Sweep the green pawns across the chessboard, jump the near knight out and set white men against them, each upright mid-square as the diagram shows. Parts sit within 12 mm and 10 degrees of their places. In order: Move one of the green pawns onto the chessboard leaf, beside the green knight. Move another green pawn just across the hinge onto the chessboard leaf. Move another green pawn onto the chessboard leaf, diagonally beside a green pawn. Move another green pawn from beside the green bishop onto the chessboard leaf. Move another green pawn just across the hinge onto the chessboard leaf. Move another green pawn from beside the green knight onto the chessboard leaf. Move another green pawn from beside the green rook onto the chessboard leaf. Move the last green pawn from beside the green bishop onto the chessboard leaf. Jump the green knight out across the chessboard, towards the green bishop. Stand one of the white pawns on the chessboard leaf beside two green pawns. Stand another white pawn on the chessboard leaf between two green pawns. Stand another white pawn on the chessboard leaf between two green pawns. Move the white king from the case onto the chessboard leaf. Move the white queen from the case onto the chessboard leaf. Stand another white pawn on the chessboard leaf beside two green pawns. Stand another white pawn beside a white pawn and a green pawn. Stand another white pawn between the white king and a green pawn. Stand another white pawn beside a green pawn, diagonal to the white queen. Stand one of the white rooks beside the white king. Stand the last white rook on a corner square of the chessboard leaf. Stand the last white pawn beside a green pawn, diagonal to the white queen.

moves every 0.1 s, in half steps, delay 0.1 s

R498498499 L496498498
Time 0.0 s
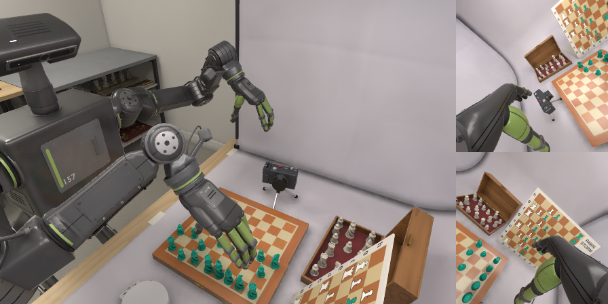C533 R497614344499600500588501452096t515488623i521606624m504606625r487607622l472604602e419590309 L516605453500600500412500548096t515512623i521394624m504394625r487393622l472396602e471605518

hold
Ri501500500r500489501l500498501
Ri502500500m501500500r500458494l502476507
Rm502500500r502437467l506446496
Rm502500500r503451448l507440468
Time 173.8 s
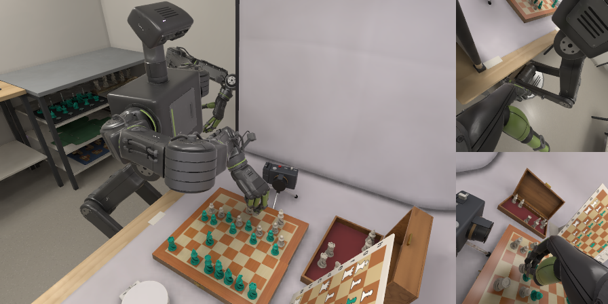C533 R519655410500600500574500433002t515538624i524556626m506554625r490542558l479541552e484578357 L467650552413548510476440576096t515512623i521394624m504394625r487393622l472396602e438592590

R498504499
hold
hold
R502512496
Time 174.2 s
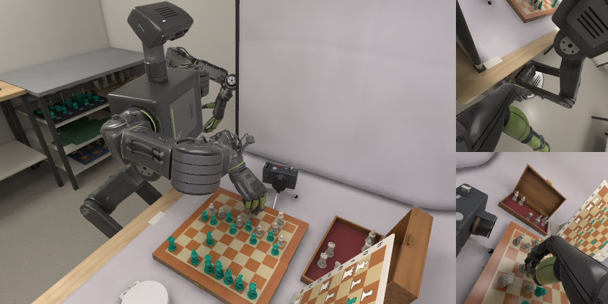C533 R518657411500600500574500432002t515538624i524556626m506554625r490542558l479541552e485580358 L467650552413548510476440576096t515512623i521394624m504394625r487393622l472396602e438592590

R501524494e504508500
R501526494
R500522496
R499518497
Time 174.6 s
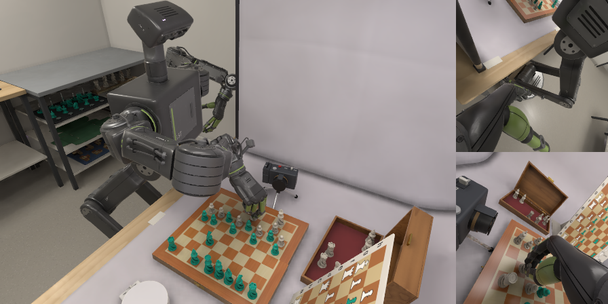C533 R518661410500600500574500432002t515538624i524556626m506554625r490542558l479541552e486581358 L467650552413548510476440576096t515512623i521394624m504394625r487393622l472396602e438591590

R501512498t500506499i499495499m500498499
R501506498t500502500i500498500m500499500
Rt500499500i500501500m500501500
R500504496t500497499i500504499m500504500
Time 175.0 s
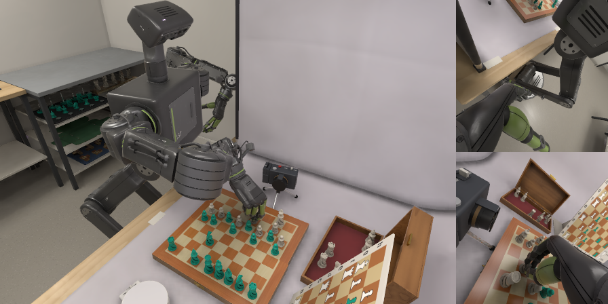C533 R518663410500600500574500432003t515537625i524555626m506553625r490542558l479541552e487583359 L467650552413548510476440576096t515512623i521394624m504394625r487393622l472396602e438591590

Rt500495499i500506500m500506500
Rt500490500i500512500m500513500r500500503l500498502
Rt500492500i500511500r500500504l501498503
Rt500497500i500504499m500505500r500499503l500499505
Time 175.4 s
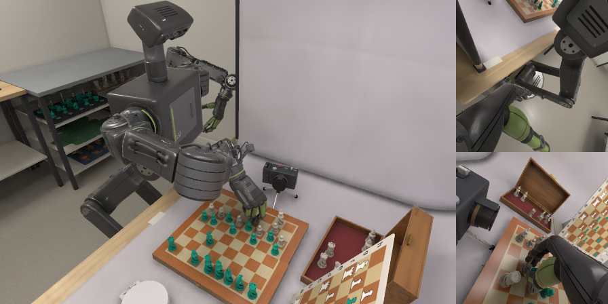C533 R518664410500600500574500432016t515531624i524562626m506561625r490542558l478540553e487584359 L467650552413548510476440576096t515512623i521394624m504394625r487393622l472396602e438591590

Ri500499500r500500502
Rr500500502l500500503
Rm501499500r500500502
Rr500500502l501500502
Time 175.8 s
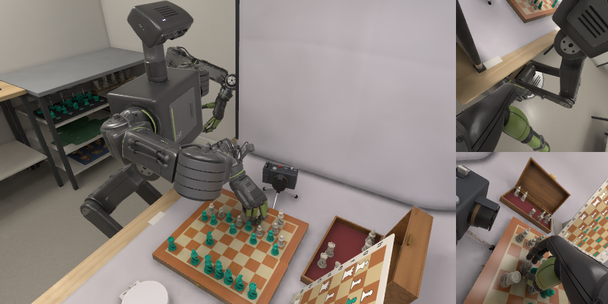C533 R518664410500600500574500432023t515528624i524566626m506566625r490541563l478539558e487584359 L467650552413548510476440576096t515512623i521394624m504394625r487393622l472396602e438591590

Rr500500502
hold
Rr500499501
R501496498r500499501
R502476496
R507454495500496500500
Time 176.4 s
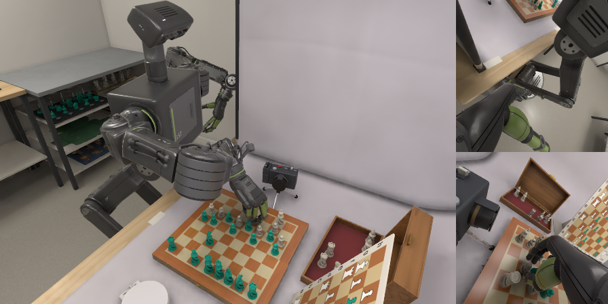C533 R518663410500600500574500432023t515528624i524566626m507565625r490540566l479539560e487584359 L467650552413548510476440576096t515512623i521394624m504394625r487393622l472396602e438591590

R526446483498486499500
R546452473499474497500t500498500i500503500m500503500e455460474
R560466467497468496500
R566478465498468495500
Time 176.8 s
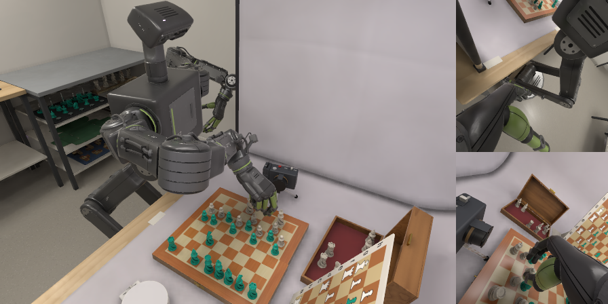C533 R525653406501600499582498443025t515527624i524567626m507567625r490540566l479539560e480576355 L467650552413548510476440576096t515512623i521394624m504394625r487393622l472396602e438591590

R566488465498468495500
R565494462498466495500
R565498462498466495500e476506484
R564500464498466495500e480504486
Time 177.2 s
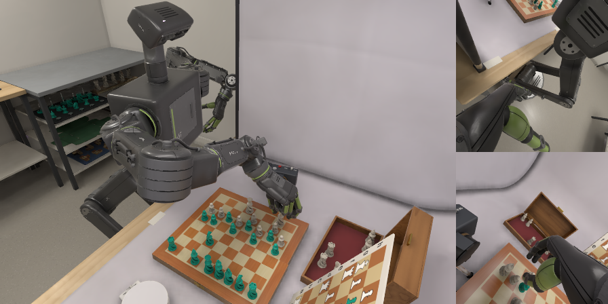C533 R539650399505600498593495465027t514526624i524569626m507568625r490540566l479539560e473576349 L467650552413548510476440576096t515512623i521394624m504394625r487393622l472396602e438592590

R566504465499466493500e485506489
R566508465499468493500e493510492
R564512464501468494500e501510498
R564516464500466496500
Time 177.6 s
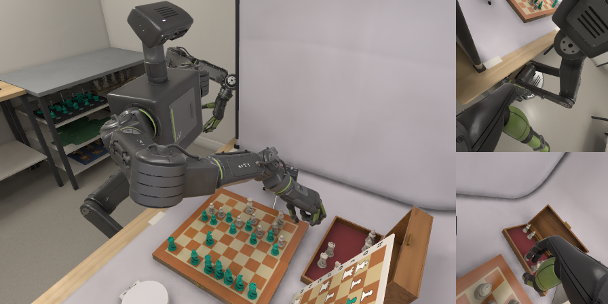C533 R553651392509600499599491488027t514526624i524569626m507568625r490540566l479539560e470577348 L467650552413548510476440576096t515512623i521394624m504394625r487393622l472396602e438591590

R564518464501466494500
R562524468501470494500e520528505
R549530472501476494500e520532505
R533530482502484496500e517524506
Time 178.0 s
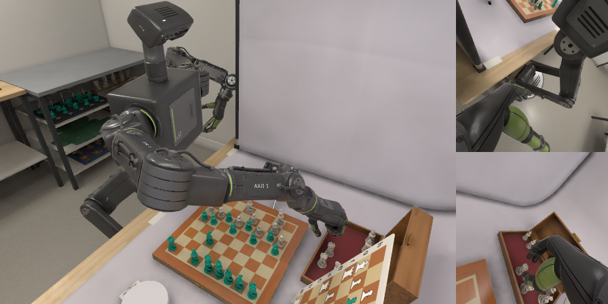C533 R566656385512599501599487512027t514526624i524569626m507568625r490540566l479539560e473580349 L467650552413548510476440576096t515512623i521394624m504394625r487393622l472396602e438592590

R516520490501492498500e513512506
hold
hold
hold
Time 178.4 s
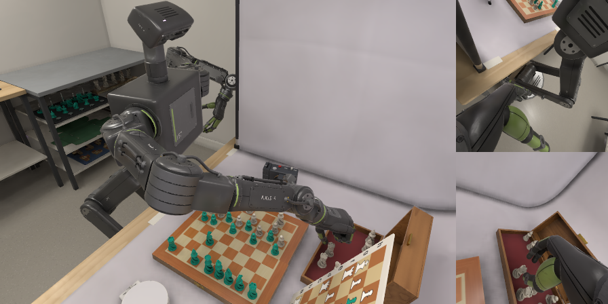C533 R569659383514599502598486517027t514526624i524569626m507568625r490540566l479539560e476583350 L467650552413548510476440576096t515512623i521394624m504394625r487393622l472396602e438592590

hold
hold
hold
R500512500
R499524502
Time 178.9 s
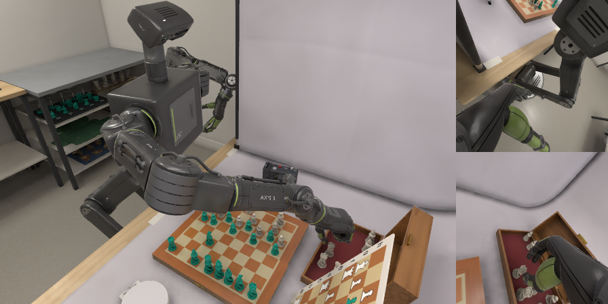C533 R569659383514599502598486517027t514526624i524569626m507568625r490540566l479539560e476583350 L467650552413548510476440576096t515512623i521394624m504394625r487393622l472396602e438591590

R499528502
R500524500
R499520497
R501514498
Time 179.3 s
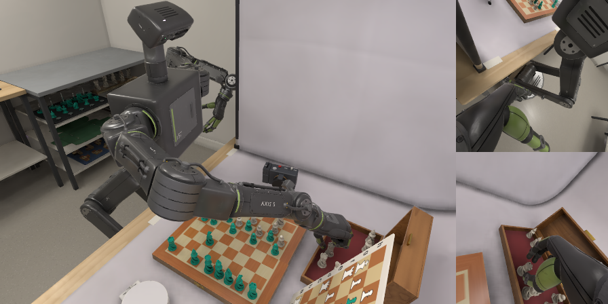C533 R569665383513599502598486517027t514526624i524569626m507568625r490540566l479539560e477586350 L467650552413548510476440576096t515512623i521394624m504394625r487393622l472396602e438591590

hold
R500502500
hold
Rt501506500i500494500m500495500
hold
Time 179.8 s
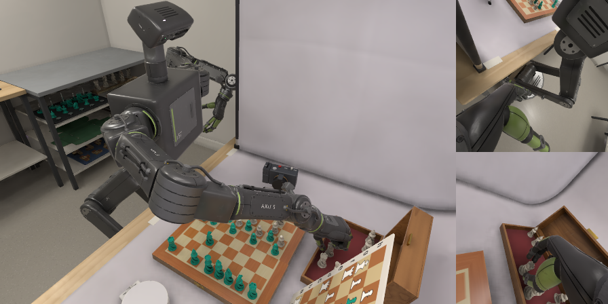C533 R569667383514599502598486517027t514526624i524569626m507568625r490540566l479539560e477588350 L467650552413548510476440576096t515512623i521394624m504394625r487393622l472396602e438591590

Rt500505500i500494500m500495500
Rt500504500i500494500m500495500
Rt500504500i500494500m500495500
Rt500502500i500493500m500497500
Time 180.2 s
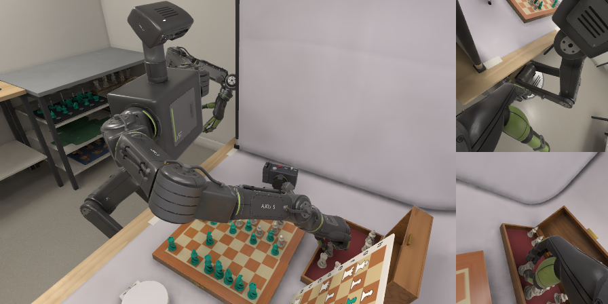C533 R569667383514599502598486517015t515532624i524561626m507562626r490540566l479539560e477588350 L467650552413548510476440576096t515512623i521394624m504394625r487393622l472396602e438591590

Rt500502499i499498499
Rt501507498i499497498m499497498r500500499l500500498
Rt501508497r500500497
Rt501506498i499498499m500498499l500500497
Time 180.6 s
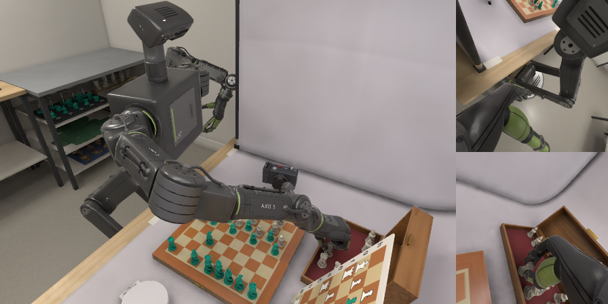C533 R569667383514599502598486517012t515532625i524558626m506560626r490540566l479539559e477588350 L467650552413548510476440576096t515512623i521394624m504394625r487393622l472396602e438591590

R499492497i499497499r500500497
R499478497t500505499r500500497l500500498
R498458499r500501498l500501498
R496438503500498500500
